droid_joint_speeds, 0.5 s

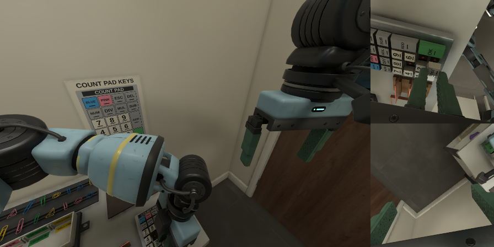R joints 143 45 -71 116 -59 112 -100, 385 -196 305, 0 0 -100, 0 100 0, 110. L joints 132 7 -105 107 -71 93 34, 355 33 62, -17 34 -93, -89 -46 0, 15. Torso joints 348. Base. Camera 224 -8 475, 87 -8 -49, -9 -100 0

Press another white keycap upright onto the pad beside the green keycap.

[-0.01, 0.00, 0.00, 0.01, -0.01, -0.01, 0.00, 0.00, -0.04, -0.01, -0.03, -0.01, -0.03, -0.02, 0.01, 0.89, 0.004, 0.000, 0.000, 0.000]
